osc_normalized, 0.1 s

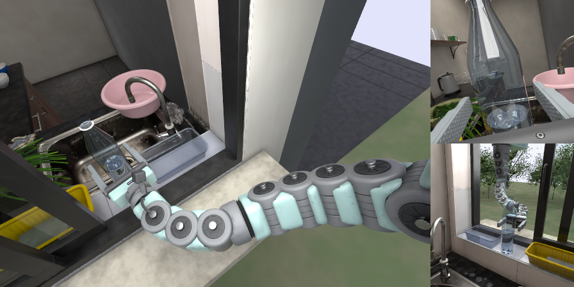R 548 553 141, 91 40 1, 40 -91 0, 95. Base. Camera 101 373 602, 62 -18 -76, -36 -93 -7

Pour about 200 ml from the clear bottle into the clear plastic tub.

[0.028, 0.016, -0.005, 0.000, 0.000, 0.000, -0.74, 0.000, 0.000, 0.000]
